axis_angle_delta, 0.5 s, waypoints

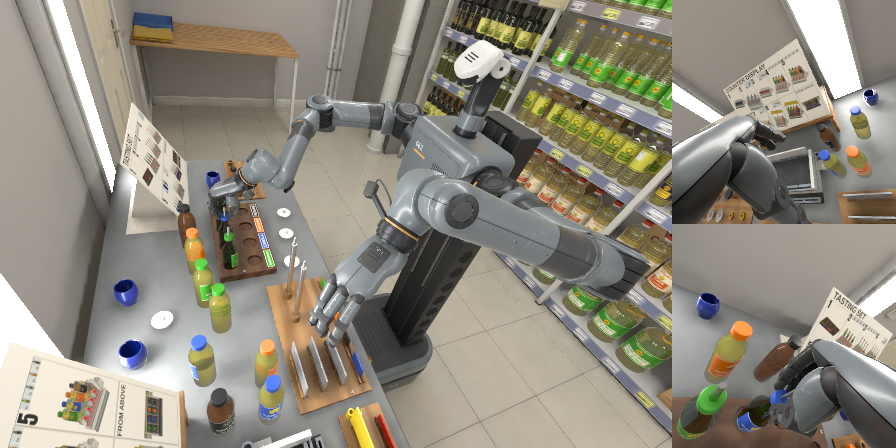R 695 -139 158, 1 -1 -100, 86 -50 1, 16, tips 17 29 123, 25 61 125, 6 62 124, -14 43 56. L 560 377 372, 0 0 -100, -91 -42 0, 96, tips 17 13 122, 29 -106 123, 6 -107 125, -18 -107 121. Base. Camera 763 644 815, -38 -67 -64, -92 36 17

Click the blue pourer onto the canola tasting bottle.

right rotation: 0.04 -0.06 1.00 1.0; gripper: 0.2; thumb: 0.2 1.8 -0.6; index: -0.1 -0.9 -0.3; middle: 0.0 -0.9 -0.4; ring: 0.0 0.0 0.0
left position: -0.2 0.0 0.0; rotation: 0.99 0.13 0.01 0.2
base: 0.0 0.0 0.0
